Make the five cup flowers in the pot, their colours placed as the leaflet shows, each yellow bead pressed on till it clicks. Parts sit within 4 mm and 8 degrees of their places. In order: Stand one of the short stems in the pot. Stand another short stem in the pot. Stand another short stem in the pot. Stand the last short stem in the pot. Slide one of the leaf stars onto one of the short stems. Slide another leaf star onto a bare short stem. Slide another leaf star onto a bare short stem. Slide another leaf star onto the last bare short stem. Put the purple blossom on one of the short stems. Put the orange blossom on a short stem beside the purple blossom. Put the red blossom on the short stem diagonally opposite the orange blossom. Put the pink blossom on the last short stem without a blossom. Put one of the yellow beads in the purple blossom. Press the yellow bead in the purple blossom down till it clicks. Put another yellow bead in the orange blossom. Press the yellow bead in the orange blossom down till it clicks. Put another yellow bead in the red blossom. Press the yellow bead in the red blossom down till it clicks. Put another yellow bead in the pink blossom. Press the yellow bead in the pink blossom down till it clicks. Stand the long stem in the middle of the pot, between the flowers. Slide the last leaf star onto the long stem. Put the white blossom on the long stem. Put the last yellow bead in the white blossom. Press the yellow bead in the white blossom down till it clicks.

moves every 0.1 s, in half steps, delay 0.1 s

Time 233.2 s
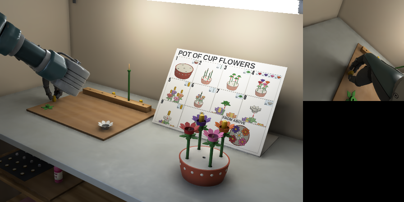C520 R401629605500600499557500582012t515534625i524561625m506559625r490540566l479539559e439582519

Rt500501500i500495500m500499500
Rt500504499i500499500m500498499
Rt500510497i499497499m500496498r500500499l500501499
Rt501515495i499496498m499494497r500500497l501500497
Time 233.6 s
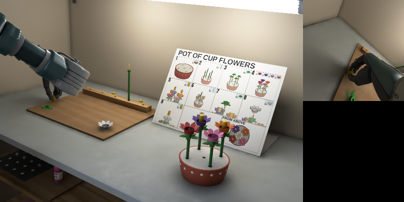C520 R401629605500600499557500582008t515535625i524559626m507557626r490540566l479539559e439582519

Rt501511496
Rr500500497l501500497
Ri498493497m500496498r500500497l501500497
hold
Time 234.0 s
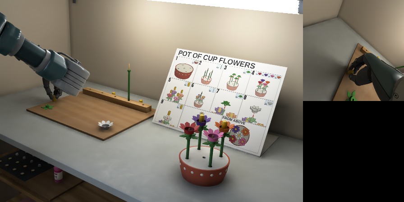C520 R401629605500600499557500582006t515537624i524559625m506556625r491540562l479539556e439582519

Rr500500497l500500498
R499496497t502510497r500500497l500500498
R501486496
R507472494t502511497r499501498l500501498
